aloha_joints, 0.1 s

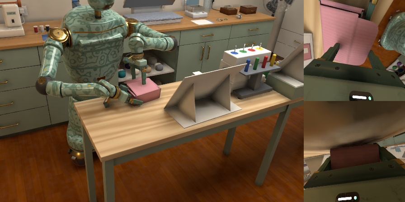R joints 75 36 -64 95 -89 60 -69, 568 -18 780, 0 86 -51, -100 0 1, 110. L joints 103 20 -75 108 126 -131 41, 517 46 847, 15 0 -99, -99 1 -15, 87. Torso joints 137. Base. Camera 1583 -719 1515, -66 54 -52, 61 79 5
[1.790, 0.352, -1.302, 1.884, 2.206, -2.280, 0.720, 0.79, 1.313, 0.634, -1.124, 1.658, -1.559, 1.053, -1.199, 1.00, 0.137, 0.000, 0.000, 0.000]

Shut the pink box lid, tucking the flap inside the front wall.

[1.746, 0.339, -1.295, 1.831, 2.211, -2.287, 0.702, 0.54, 1.308, 0.638, -1.126, 1.675, -1.566, 1.043, -1.192, 1.00, 0.137, 0.000, 0.000, 0.000]
